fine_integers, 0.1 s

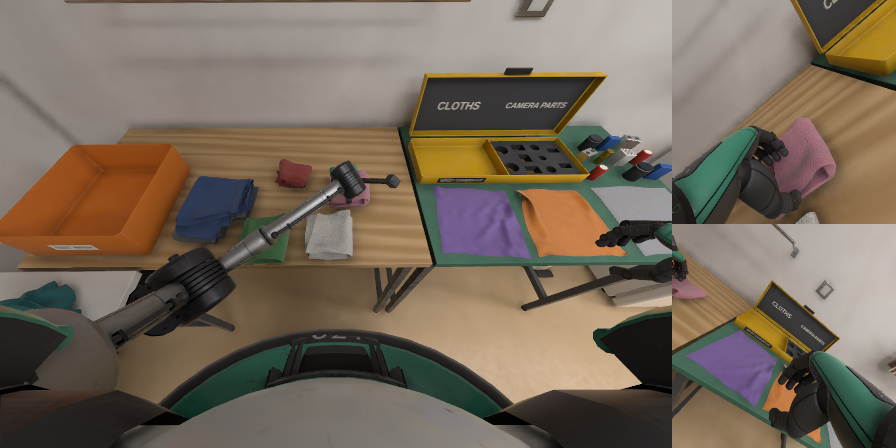R 265 -506 198, 25 0 -97, 97 -1 25, 35, tips 15 22 124, 21 72 126, 4 72 125, -12 72 122, -28 74 109. L 548 -39 52, 13 1 -99, -99 1 -13, 50, tips 15 -14 124, 21 -79 125, 4 -79 125, -12 -80 121, -27 -82 109. Base. Head 0 54. Camera 93 0 572, 54 0 -84, 0 -100 0
26523,-50561,19820,20920,20811,2709,3486,1498,2178,12422,2074,7166,12568,402,7162,12507,-1221,7203,12192,-2755,7437,10896,54805,-3867,5172,-21427,21573,-1214,5002,1511,-1435,12415,2110,-7929,12521,409,-7946,12523,-1235,-7964,12130,-2712,-8181,10922,0,0,0,-7,9479

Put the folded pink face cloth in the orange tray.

26520,-50561,19823,20908,20845,2727,3509,1498,2149,12410,2077,7162,12570,403,7222,12489,-1219,7219,12195,-2814,7375,10940,54822,-3980,4645,-21420,21579,-1233,4995,1519,-1413,12415,2107,-7948,12522,412,-7954,12521,-1232,-7982,12133,-2718,-8197,10920,2,3,0,-7,9474
